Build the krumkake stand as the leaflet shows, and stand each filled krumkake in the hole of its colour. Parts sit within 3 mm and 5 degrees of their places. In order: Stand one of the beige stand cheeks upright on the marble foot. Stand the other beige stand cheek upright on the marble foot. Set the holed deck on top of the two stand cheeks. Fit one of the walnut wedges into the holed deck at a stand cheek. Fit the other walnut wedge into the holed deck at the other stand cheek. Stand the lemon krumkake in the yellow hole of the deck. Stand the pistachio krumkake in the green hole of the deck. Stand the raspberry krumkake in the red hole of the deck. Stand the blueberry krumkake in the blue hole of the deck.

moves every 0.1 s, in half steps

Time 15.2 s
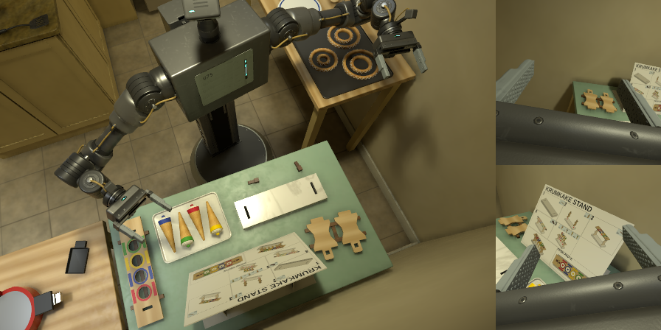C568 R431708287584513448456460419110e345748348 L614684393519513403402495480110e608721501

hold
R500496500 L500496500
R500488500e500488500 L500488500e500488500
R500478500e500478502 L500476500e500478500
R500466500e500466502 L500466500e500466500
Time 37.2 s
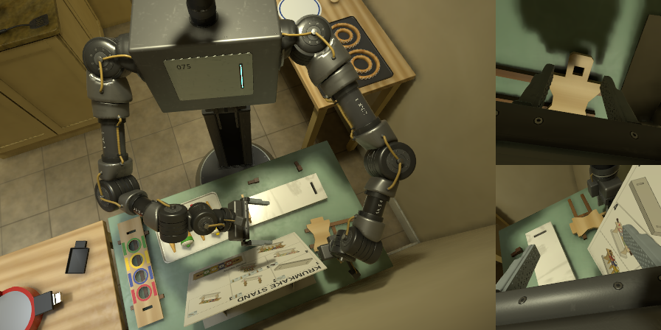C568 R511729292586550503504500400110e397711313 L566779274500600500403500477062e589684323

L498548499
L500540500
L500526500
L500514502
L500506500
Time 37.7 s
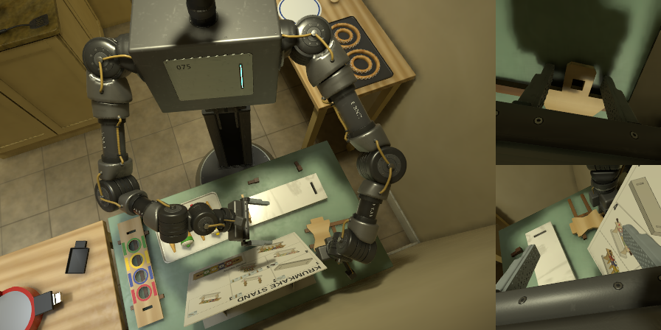C568 R511729292586550503504500400110e397711313 L565787274500600500403500477062e586689323

L500502500
hold
L500498500500500500460
L500498500500500500460
L500498500500500500460
L500500500500500500460
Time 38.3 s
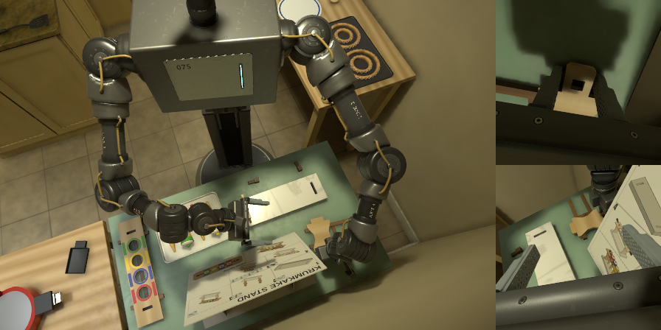C568 R511729292586550503504500400110e397711313 L565787274500600500403500477035e585689323

L500500500500500500465
hold
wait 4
L500490500
L500480500498502500500
L500464502493504504500
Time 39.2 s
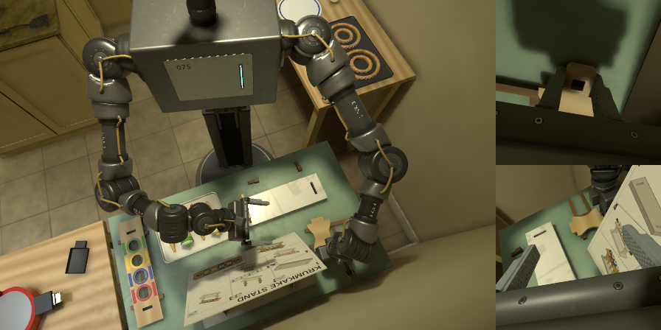C568 R511729292586550503504500400110e397711313 L565785273500600500403500477033e587688323

L499450506487508507500
L502444508482514512500
L502442510477520514500
L500442510473522517500
L498440511471522517500
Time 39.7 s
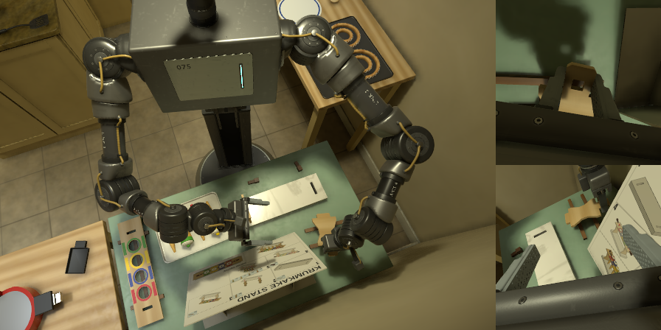C568 R511729292586550503504500400110e397711313 L566771275489598483401488492033e604682336

L498440511469522518500
L498442511471522517500
L499446515471522517500
L496452519471524517500
L494460528469524516500
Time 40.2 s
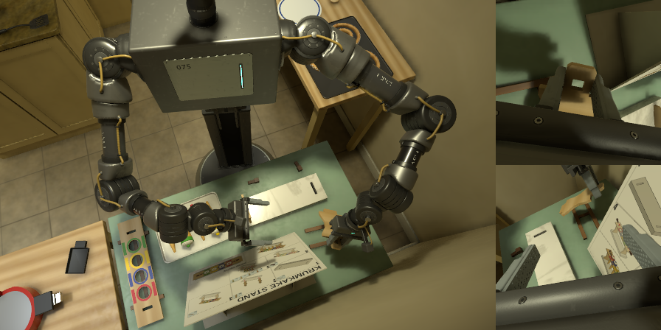C568 R511729292586550503504500400110e397711313 L565757279470587462405474517033e619677355

L492466533469522518500
L493470539471522517500
L493472541471522517500
L491472541471522517500
L491472541471522517500
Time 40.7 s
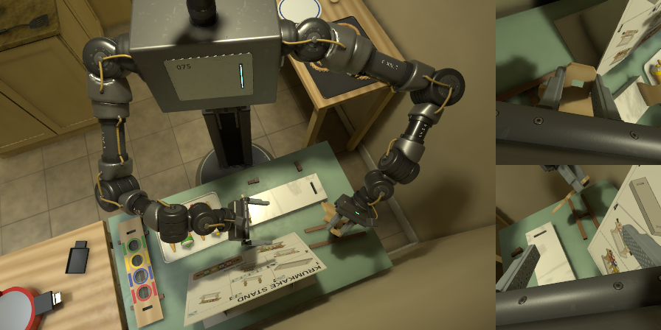C568 R511729292586550503504500400110e397711313 L563749288449569449415469543033e627673374

L490472542469522516500
L492474543471522515500
L492474545471522517500
L491474547471522517500
L488482552471522517500
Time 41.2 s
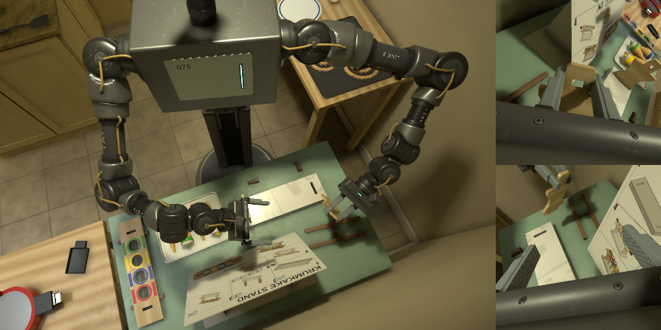C568 R511729292586550503504500400110e397711313 L561741300430546446431472566033e629670385

L487490559471524515500
L485498567471524515500
L484502572471522517500
L485506574471522517500
L485506574471522517500
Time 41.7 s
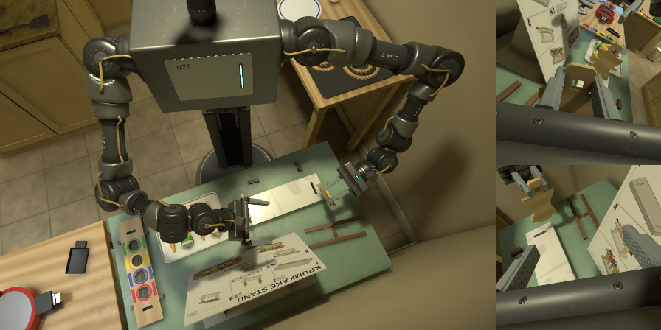C568 R511729292586550503504500400110e397711313 L558741317414522453449484585033e629672390

L485506574471522517500
L486508571473522515500
L489514558478518511500
L490518544484514510500e490532492
L493518522491508506500e491524490
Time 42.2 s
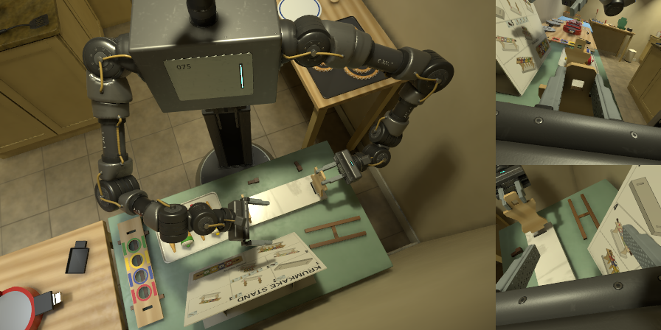C568 R511729292586550503504500400110e397711313 L555744334406502466466498594033e627680391

L498514507e494516491
L500508502
L498502500
hold
hold
hold
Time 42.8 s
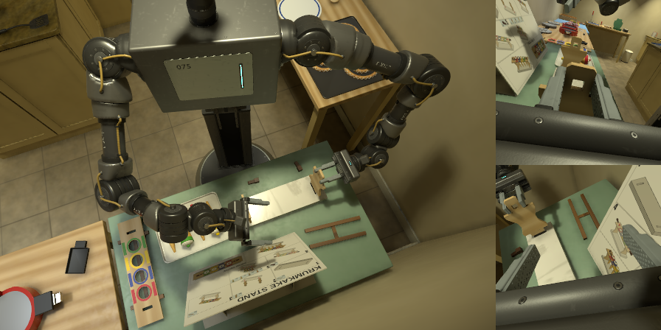C568 R511729292586550503504500400110e397711313 L555746335406500467467499594033e626682390

L500502500
L500506500
L501508498498500500500
L501510498
L500512500
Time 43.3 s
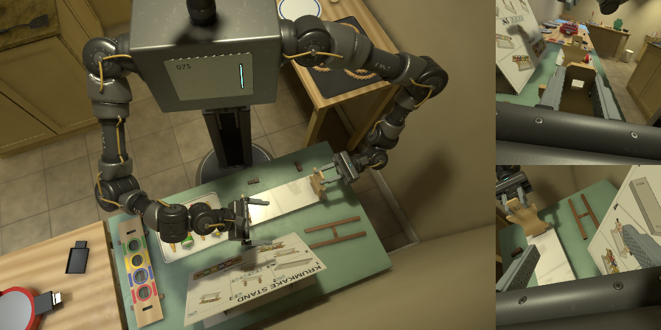C568 R511729292586550503504500400110e397711313 L555748334406500467467500594033e626683389

L500510500
L500508500
hold
hold
hold
L500502500
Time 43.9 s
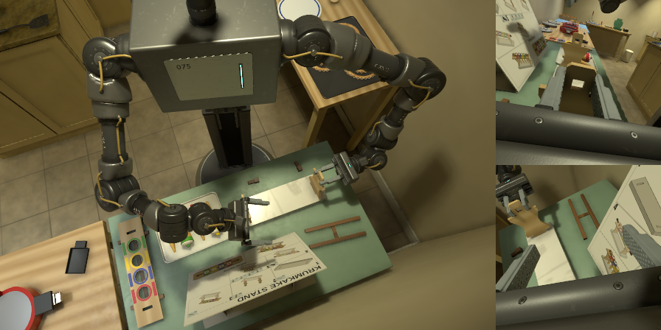C568 R511729292586550503504500400110e397711313 L555749334406500467467500594033e625685389

L500506500
L498510500
L498512500
L500512500
L500510500
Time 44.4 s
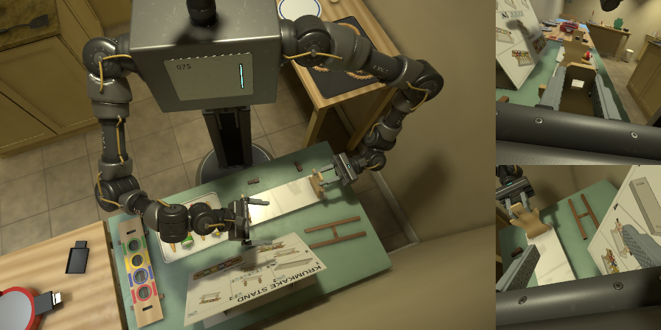C568 R511729292586550503504500400110e397711313 L555751334406500467467500594033e624687389

L500506500
L500502500500500500517
hold
hold
hold
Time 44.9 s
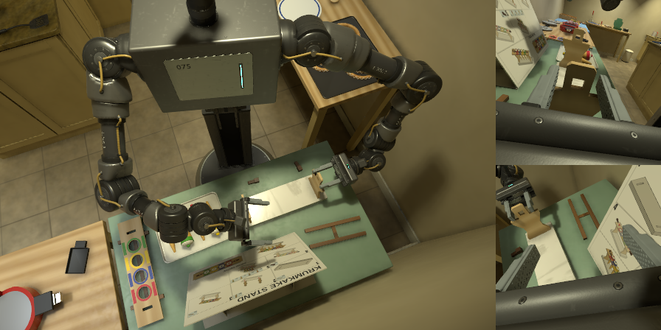C568 R511729292586550503504500400110e397711313 L555752334406500467467500594050e624688388

hold
L498500500
hold
hold
hold
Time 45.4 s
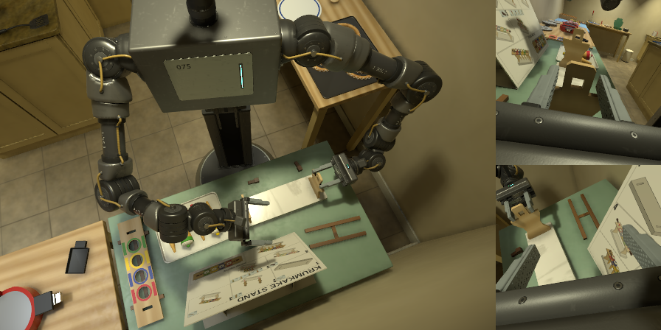C568 R511729292586550503504500400110e397711313 L555752334406500467467500594050e624688388

R487504497500504500500 L509500504
R468510493500510500500 L523500509
R439520488502518501500e448524531 L538496511501500498500
R418528483502526501500 L544490510501500496540
R400538479503530503500 L542476494503500489540
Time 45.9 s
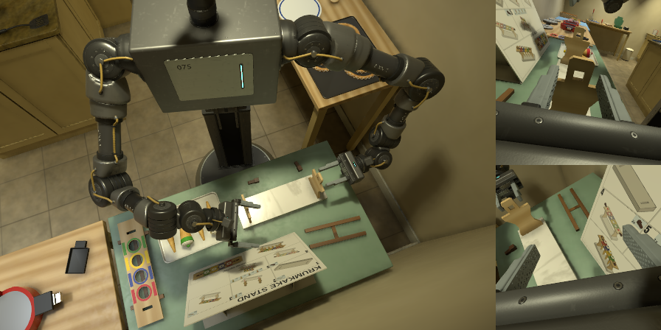C568 R500733289586551493491501400110e387715319 L562752336406501467467499594050e625685390

R393540476503532503500 L535460473506500482540
R391538475503532503500 L523442451508498475540
R389540475501534506500 L515432437511498470537
R391540475501534506500 L510424430512500466500
R392540477503534503500 L508424432512502466500
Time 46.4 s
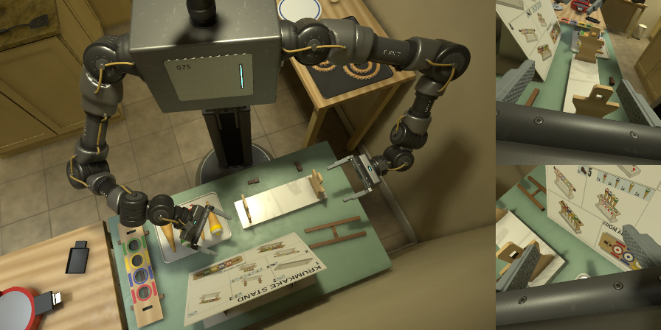C568 R472744283578555470463502407110e365718334 L568737323409525467466499594110e631665391

R390538477503534503500 L507428435512500464500
R392540477503532503500 L503434436512500464500
R392540477503532503500 L497438437514500464500
R389540475501534504500 L490446441514500464500
R388540478501534506500e457494562 L478462452514500466500
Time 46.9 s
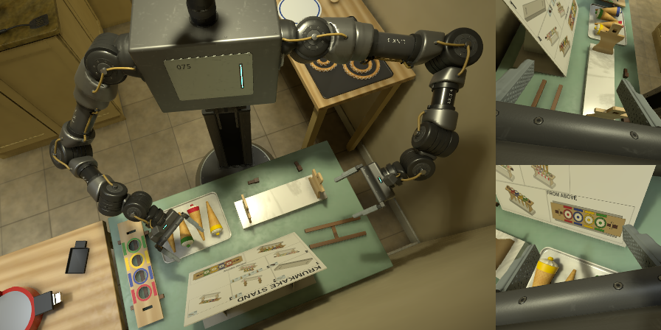C568 R443754277564558450437503422110e348717351 L568720307422556472466500594110e631658387

R390540477503534505500 L469480466511500469500
R390540477503534503500 L467496481509500477500
R390538479501532504500 L471506493505500486500
R388538480501532504500 L484508500502500493500
R388540480503534505500
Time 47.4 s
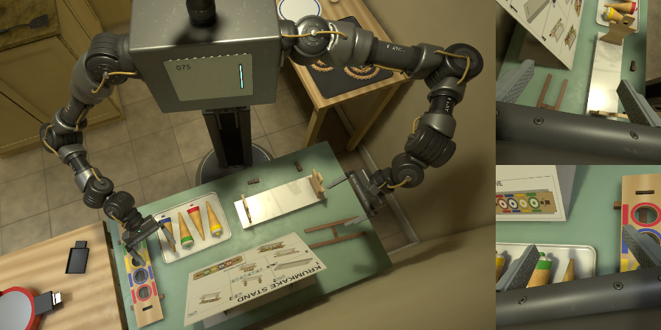C568 R414764271545562435417502444110e340714363 L561718302433570476466500594110e630660377

R392538481503534505500
R401534483501530504500
R422526486501522504500
R449518492500516502500
R474508496
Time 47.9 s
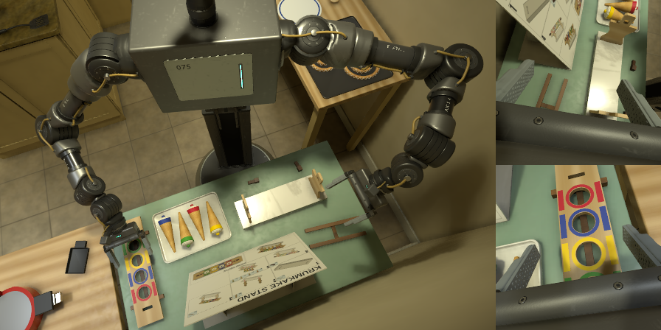C568 R391772267527564428406500465110e337712369 L560718302434571476466500594110e630660377

L500500500
hold
hold
hold
hold
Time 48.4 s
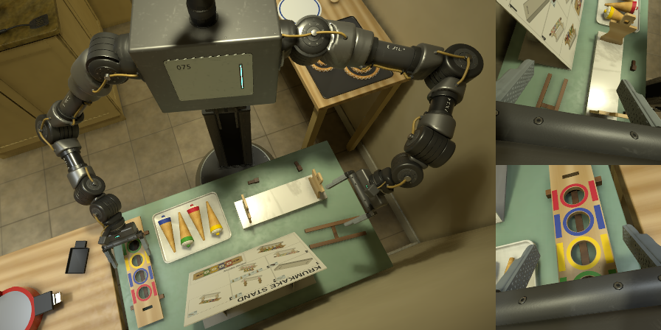C568 R390772267526564428406500466110e337712369 L561718302433571476466500594110e630660377

R502510493
R505522486
R507536480
R510544475
R510544475
